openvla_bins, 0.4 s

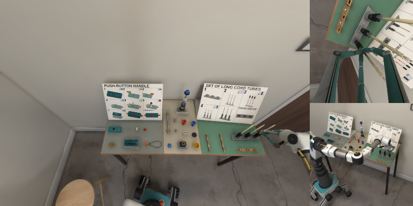R 709 201 911, 1 10 99, 1 -99 10, 6, tips 0 -3 198, 11 6 199, -11 5 199. Base. Camera 1013, -1 -54 -84

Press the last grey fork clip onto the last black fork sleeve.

128 128 128 127 129 128 0 128 128 128 128 128 128 128 128 128 128 128 128
